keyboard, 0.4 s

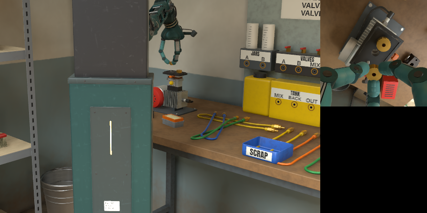R 55 284 1962, 0 100 0, -59 0 -81, 17, tips 0 -16 152, 14 8 152, -15 9 152. Base. Camera 505, 0 24 97, 100 -1 0

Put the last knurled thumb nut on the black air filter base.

> a3 f15 w7 q2 x15
